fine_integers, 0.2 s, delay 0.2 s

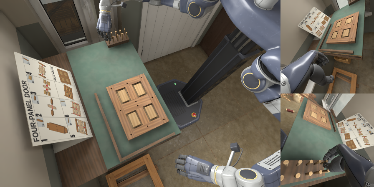R 494 -420 89, 0 0 -100, 50 87 0, 2, tips 15 39 125, 24 57 126, 6 54 126, -10 40 66, -21 39 60. L 434 384 143, 0 0 -100, -71 70 0, 45, tips 14 -17 125, 21 -78 126, 4 -77 126, -13 -78 122, -28 -80 109. Base. Camera 657 256 825, -23 -32 -92, -90 42 8
49436,-42013,8883,8036,30332,43,155,1518,3902,12539,2410,5706,12571,635,5408,12597,-1010,4016,6638,-2142,3909,5988,43437,38383,14314,-12134,28952,23,4545,1435,-1685,12478,2113,-7759,12577,360,-7700,12581,-1281,-7835,12203,-2771,-7963,10916,0,0,0

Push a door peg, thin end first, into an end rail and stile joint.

49450,-42084,9566,8036,30333,40,0,1608,4724,12326,2288,5360,12456,637,5063,12473,-1010,4016,6338,-2095,3909,5731,43435,38383,14314,-12135,28954,23,4486,1444,-1685,12482,2112,-7753,12560,358,-7697,12584,-1276,-7902,12193,-2765,-7934,10913,13,0,2
